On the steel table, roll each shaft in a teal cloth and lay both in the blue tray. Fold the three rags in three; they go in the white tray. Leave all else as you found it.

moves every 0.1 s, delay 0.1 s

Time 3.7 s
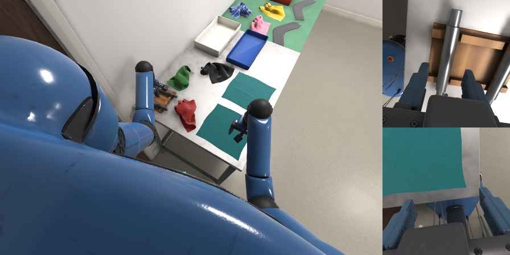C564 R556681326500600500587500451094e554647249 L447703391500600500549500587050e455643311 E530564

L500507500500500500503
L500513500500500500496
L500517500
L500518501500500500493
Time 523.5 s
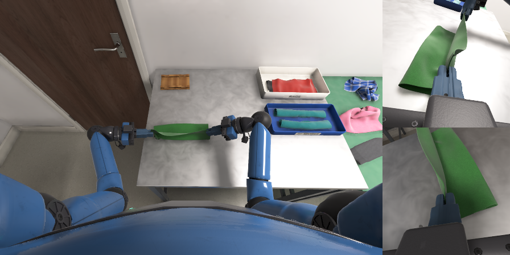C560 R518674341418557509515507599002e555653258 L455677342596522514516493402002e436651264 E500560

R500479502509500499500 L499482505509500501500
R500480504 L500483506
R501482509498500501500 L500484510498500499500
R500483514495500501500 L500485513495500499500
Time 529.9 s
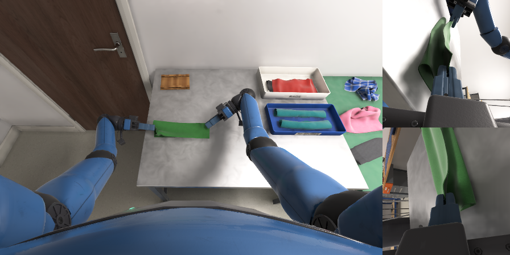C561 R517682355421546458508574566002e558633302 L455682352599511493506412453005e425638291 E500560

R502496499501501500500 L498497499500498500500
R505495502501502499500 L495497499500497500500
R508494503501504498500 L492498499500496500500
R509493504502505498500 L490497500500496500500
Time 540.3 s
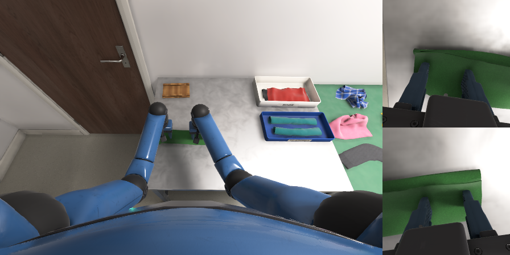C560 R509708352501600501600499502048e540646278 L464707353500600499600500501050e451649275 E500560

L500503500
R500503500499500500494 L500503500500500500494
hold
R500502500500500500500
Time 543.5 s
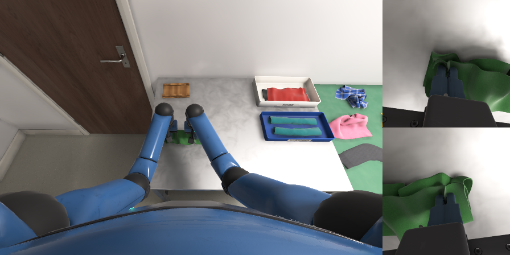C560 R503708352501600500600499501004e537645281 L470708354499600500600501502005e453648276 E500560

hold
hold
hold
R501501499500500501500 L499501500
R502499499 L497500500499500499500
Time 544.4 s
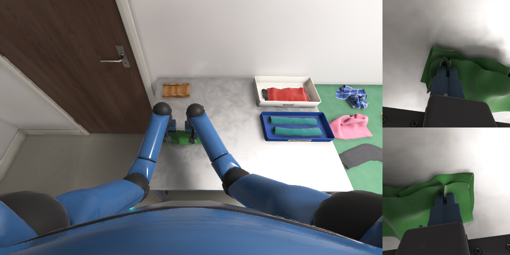C561 R504707352500600500600500502004e538646279 L469707353500600500600500502003e452648275 E500560

R501492499500500502500 L495492500500500498500
R501492500500500502500 L495492500500500498500
R502494500 L496493500
R502495500500500501500 L497495500500501499500
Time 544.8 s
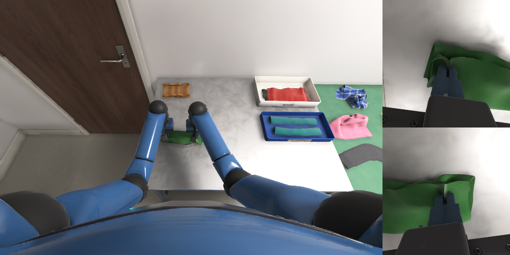C560 R504703352497600501600503502004e539646279 L466703353503600500600497502002e451649275 E500560

L498497500
R500499500
hold
hold
R500503500 L500503500
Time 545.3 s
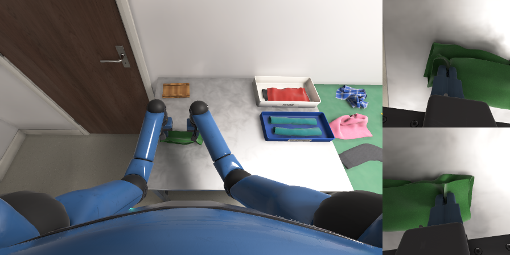C560 R505702352497600501600503502004e539646279 L466702353504600500600496501002e451649274 E500560

R500505500500500499500 L499506500500500501500
R500507500500500498500 L499507500500500502500
R500508499500500498514 L500508500500500502515
R501508499500500498504 L499508500500500502506
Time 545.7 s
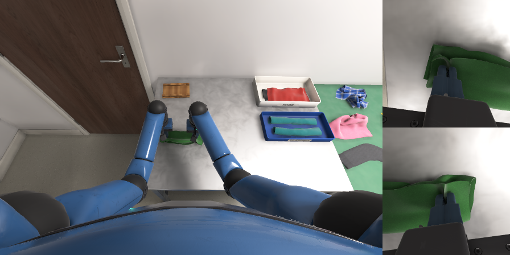C560 R505704352498600500600502502004e539646279 L465704353502600499600498501002e451648275 E500560

R501507500500500499509 L499507499500500501509
R501505500 L500505500
R501504500 L499504500500500500510
R502503500
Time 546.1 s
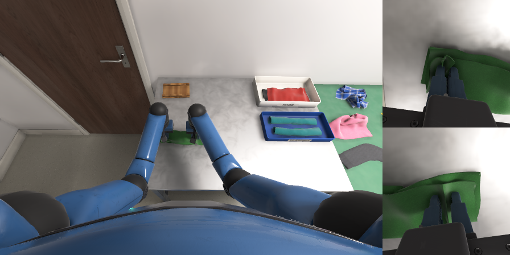C560 R505707352500600500600500502018e538646279 L465708353501600499600499501007e451648275 E500560

R502501500500500500514 L498501499500500500506
R503501500 L497501499
R504501500500500500507 L497501500500500500505
R504501500 L497501500
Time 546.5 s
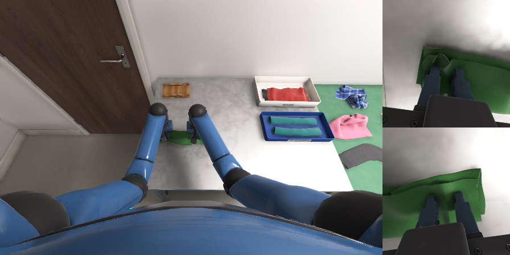C560 R506708352500600500600500502027e539646279 L465708353500600500600500501021e451649275 E500560

R504501500500500500506 L496501500500500500506
R505501500 L496501500
R505501500500500500505 L496501500
R505501500 L496501500
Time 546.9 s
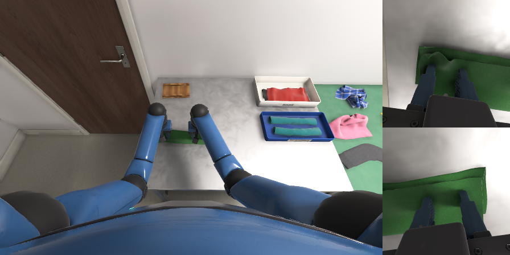C560 R508708352500600501600500502039e540646279 L463708353500600500600500501031e451649275 E500560

R505501500 L497501500
R504501500 L497501500
R504501500 L497501499
hold
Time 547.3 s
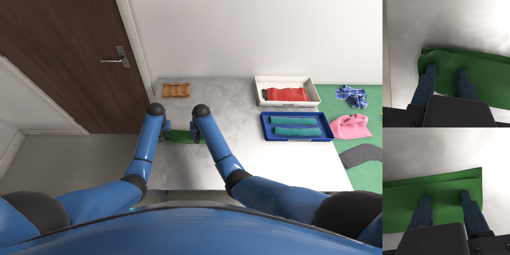C560 R509708352500600501600500502044e540647278 L462708353501600500600499501031e450649274 E500560

R502501500 L498501500
hold
hold
hold
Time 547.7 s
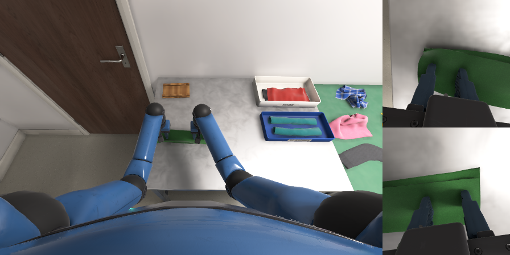C560 R510708352500600501600500502044e541647278 L461708353501600500600499501031e450649274 E500560

B495501500
B483501500
B468500501
B459499501
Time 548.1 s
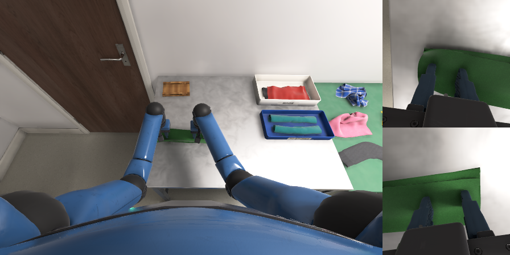C561 R510708351500600501600500502044e540646277 L461708352500600499600500501031e450648274 E500560

B459500500
B470500500
B486500500
hold
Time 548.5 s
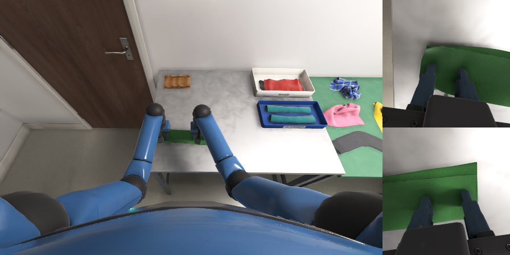C560 R510707354500600502600500502044e540647283 L461707355500600501600500501032e450649279 E500560

L500506509
hold
hold
hold
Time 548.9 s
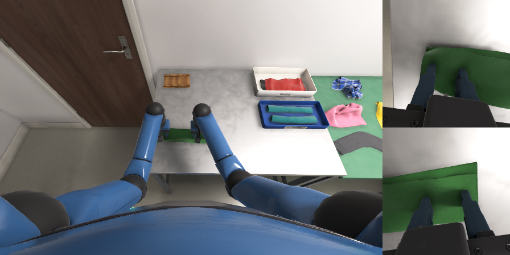C561 R510708351500600500600500502044e540646276 L461708352500600499600500501032e450649272 E500560

hold
R500502500
hold
hold
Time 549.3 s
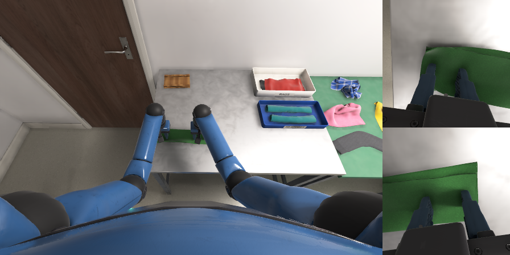C560 R510708352500600501600500502044e541647278 L461708353500600500600500501032e450649275 E500560

R500500500 L500500500
hold
B494500500
B482500500
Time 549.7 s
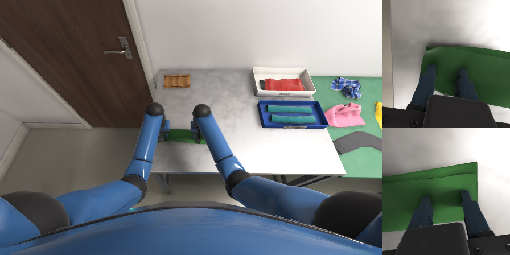C560 R510708352500600501600500502044e541647278 L461708353500600500600500501032e450649274 E500560

B468500500
B456500500
B447500500
B443500500
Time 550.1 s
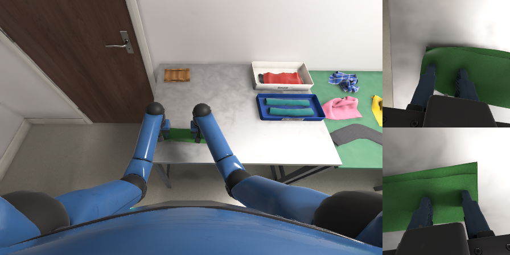C561 R510708351500600500600500502044e540647276 L461708352500600499600500501032e450649272 E500560

B446500500
B453500500
B464500500
B477500499
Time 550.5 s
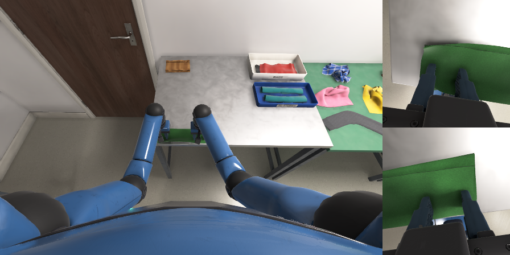C560 R510708353500600501600500502044e541647281 L461708354500600500600500501032e450649278 E500560

hold
hold
hold
hold
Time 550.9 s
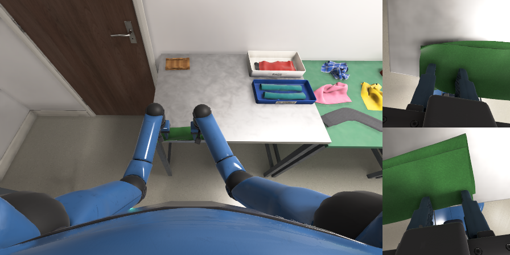C560 R510708352500600501600500502044e541647278 L461708353500600500600500501032e450649274 E500560

hold
hold
hold
hold
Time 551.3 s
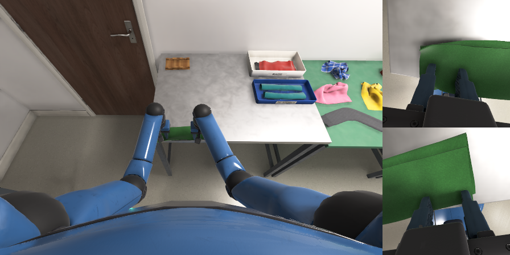C560 R510708352500600501600500502044e541647278 L461708353500600500600500501032e450649275 E500560

hold
hold
L500500500
R500497500 L500497500
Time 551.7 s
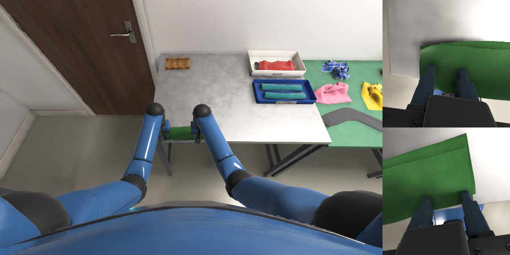C561 R510708352500600501600500502044e541647278 L461708353500600499600500501032e450649274 E500560

R500492501 L500492500
R500488502 L500488501
R499487503 L500488502
R499489506 L501490504
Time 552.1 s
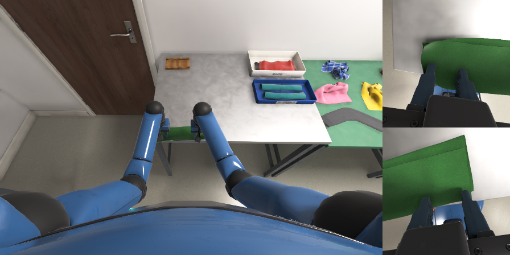C560 R510705352500600501600500502044e541647278 L461705353500600500600500501032e450649274 E500560

R499494514 L501494507500499500500
R499498520 L502497510
R498499522 L502499512
R499500518 L501501510
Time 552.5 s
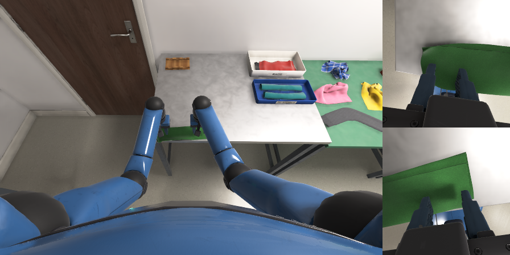C560 R510702359500600501600500502044e539644284 L462702357500600500600500502032e451648278 E500560

R500504510 L501504506
R500508503 L501507502
R499510501 L501510501
R499510501 L500511500
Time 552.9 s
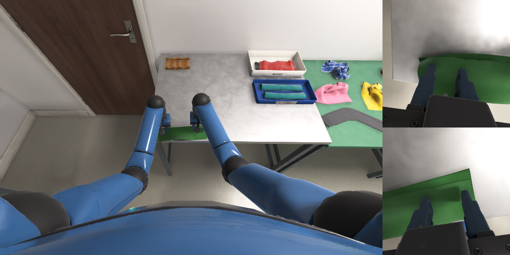C561 R509704363500600500600500502044e538641288 L462704359500600499600500502032e451646280 E500560

R500509501 L500510501
R500507501 L500507501
hold
hold
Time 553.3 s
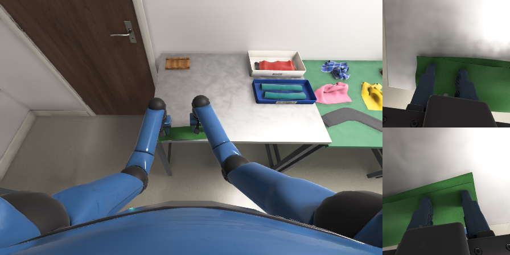C560 R509708364500600501600500502044e537641289 L462708360500600500600500502032e451646281 E500560

hold
hold
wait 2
R500501498 L500501498
R500502495 L500502497
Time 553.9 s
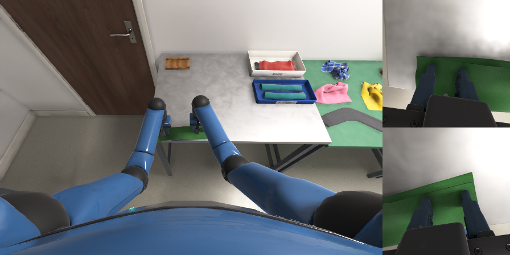C560 R509708364500600501600500502044e537641289 L462708360500600500600500502032e451646281 E500560

R500501492 L500501494
R500501489 L500501492
R500501487 L500501491
R500501486 L500501489
